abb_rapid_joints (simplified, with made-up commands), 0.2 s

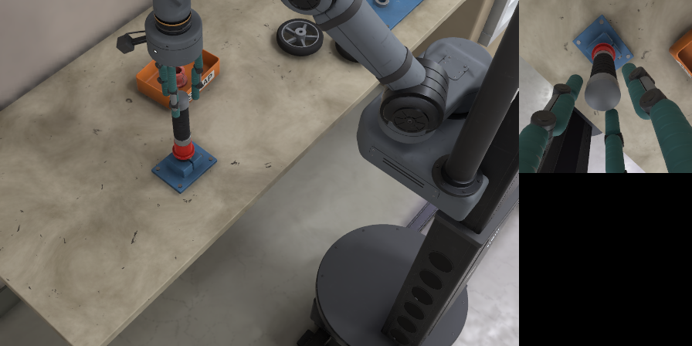R joints -88 63 38 75 -22 79 90, 459 343 1012, 0 0 -100, 100 6 0, 52. Torso joints 786. Base. Camera -221 959 2064, 35 -46 -82, -76 -65 4
MoveAbsJ [-88.0,62.6,38.3,75.0,-22.4,78.6,90.1], v10, fine, tool0;
g_MoveTo 52.1;
Set_torso [786.2];
Set_base [0.0,0.0,0.0];

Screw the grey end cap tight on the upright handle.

MoveAbsJ [-85.6,59.8,36.9,77.6,-21.8,77.1,65.1], v60, fine, tool0;
g_MoveTo 54.8;
Set_base [0.0,0.1,0.0];
